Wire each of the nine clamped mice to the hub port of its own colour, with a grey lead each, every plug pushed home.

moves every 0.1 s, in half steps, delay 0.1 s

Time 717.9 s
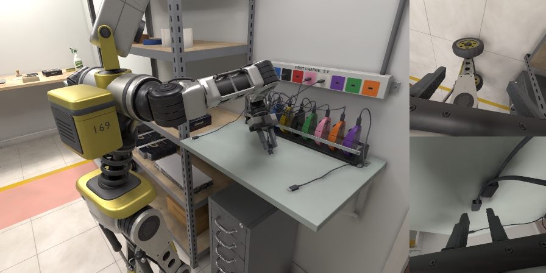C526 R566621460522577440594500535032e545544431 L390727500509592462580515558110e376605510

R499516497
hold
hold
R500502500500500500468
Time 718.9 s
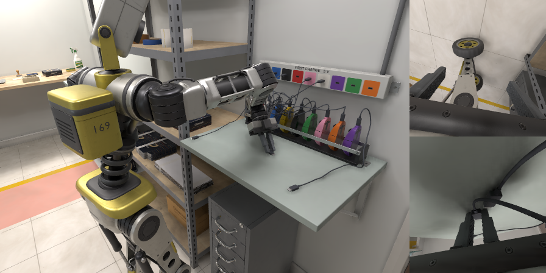C526 R566623460522576440594500535015e544545431 L390727500509592462580515558110e376605510

R509442493501496503500
R528414482507478509500
R546400472512458515500e523422413
R560402464517440519500e526436382
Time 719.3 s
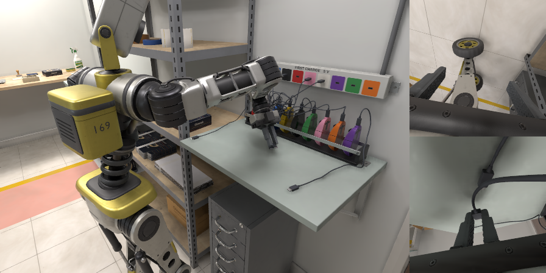C526 R570609457526580445589503546015e548532419 L390727500509592462580515558110e376605510

R567408461517426519500e523460361
R573412458516420514500e513476360
R572412460514418507500e504498365
R575416463510418502500e498518378
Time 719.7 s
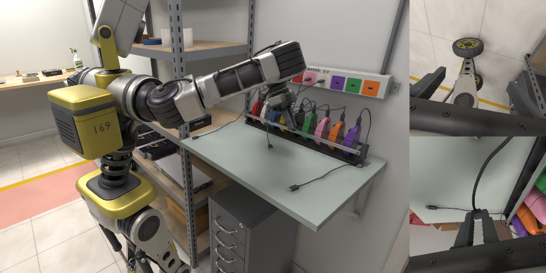C526 R585589449538589475551503586015e552527389 L390727500509592462580515558110e376605510

R583418466508418496500e491520397
R590424475508418490500e487518419
R587434483505424485500
R555460488502452488500
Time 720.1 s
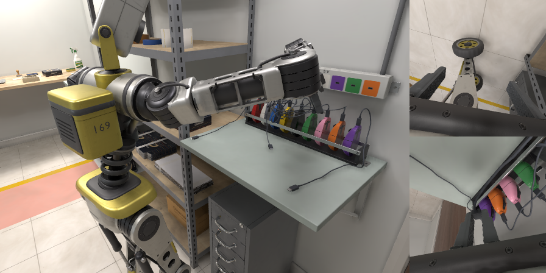C526 R604571442548588508492495600015e550532370 L390727500509592462580515558110e376605510

R518486496499482496500
hold
hold
hold
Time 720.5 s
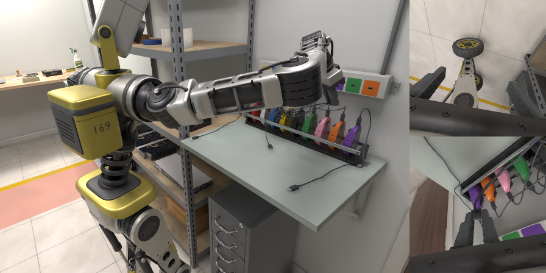C526 R608568442549586516477495597015e549532369 L390727500509592462580515558110e376605510

hold
hold
R497502501
hold
hold
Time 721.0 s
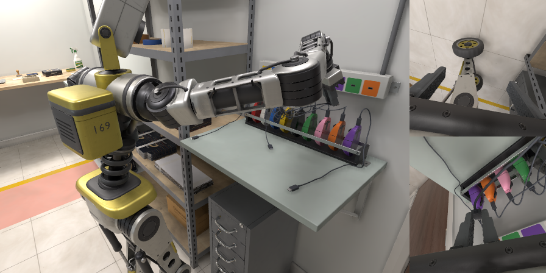C526 R608568442549586516477495597015e549532369 L390727500509592463580515558110e376605510

hold
R520490497501492498500
R544478495502482494500
R571466498504468489500
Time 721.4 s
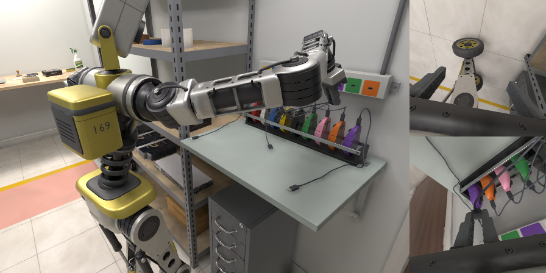C526 R614565441549584521468495595015e549532369 L390727500509592463580515558110e376605510

R588462504504454484500
R593468519503452480500
R591482531503460480500
R571492534501476485500
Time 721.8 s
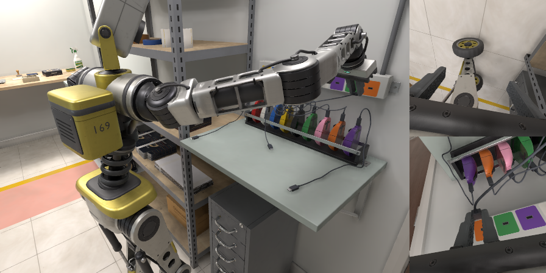C526 R634560446550577539440499580015e552532377 L390727500509592463580515558110e376605510

R547498530
R521500518
hold
R501500498
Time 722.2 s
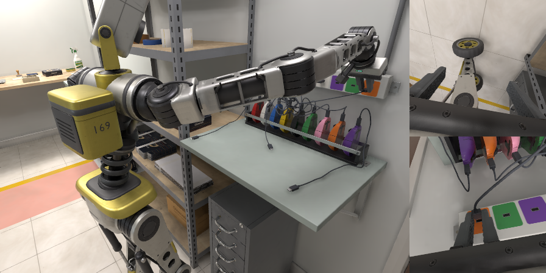C526 R638559449551576540438500579015e553532386 L390727500509592462580515558110e376605510

hold
hold
R504500501
R509500503499500502500
